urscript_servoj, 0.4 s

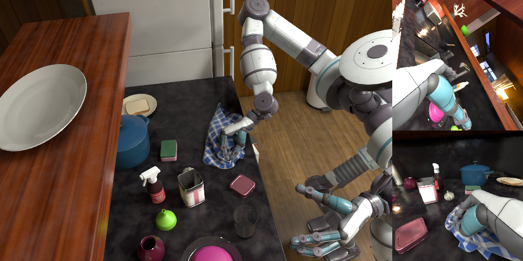R joints -14 136 49 140 -141 59 -33, 649 -53 27, 28 50 -82, 93 -36 10, 0, tips 24 55 150, 32 71 155, 5 65 152. L joints 63 46 25 143 39 -89 120, 621 406 299, 86 -50 -3, -49 -86 14, 119, tips 21 13 152, 30 -130 154, 6 -130 154. Torso joints 282. Camera 914 764 1008, -12 -71 -69, -97 23 -7
servoj([-0.2400, 2.3723, 0.8479, 2.4451, -2.4672, 1.0227, -0.5680]) # right
rq_move(255) # right
set_thumb([0.024, 0.055, 0.150]) # right
set_index([0.032, 0.071, 0.155]) # right
set_middle([0.005, 0.065, 0.152]) # right
servoj([1.0963, 0.8095, 0.4289, 2.4872, 0.6845, -1.5558, 2.0951]) # left
rq_move(0) # left
set_thumb([0.021, 0.013, 0.152]) # left
set_index([0.030, -0.130, 0.154]) # left
set_middle([0.006, -0.130, 0.154]) # left
set_torso([0.282])

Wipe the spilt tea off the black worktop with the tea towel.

servoj([-0.3535, 2.3827, 0.9572, 2.3483, -2.4411, 1.0330, -0.6521]) # right
set_thumb([0.026, 0.080, 0.138]) # right
set_index([0.029, 0.048, 0.145]) # right
set_middle([0.006, 0.058, 0.149]) # right
servoj([1.0979, 0.8100, 0.4276, 2.4904, 0.6843, -1.5571, 2.0969]) # left
